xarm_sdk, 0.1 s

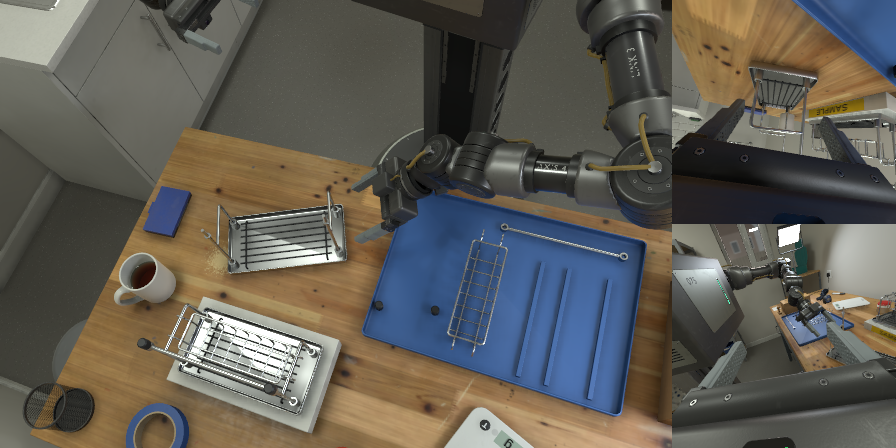R 343 -292 307, 4 100 -7, 100 -4 -3, 110. L 502 43 105, 44 -62 -65, 84 54 5, 102. Camera 844 344 1028, -29 -32 -90, -50 86 -15
right.set_servo_cartesian([343.0, -291.7, 307.0, -155.3, -85.6, 62.9])
right.set_gripper_position(850)
left.set_servo_cartesian([501.9, 43.2, 105.0, 175.2, 48.9, 119.1])
left.set_gripper_position(786)

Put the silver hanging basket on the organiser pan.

right.set_servo_cartesian([343.1, -291.9, 306.9, -155.5, -85.6, 63.1])
left.set_servo_cartesian([496.5, 87.0, 122.6, 159.0, 42.7, 102.0])
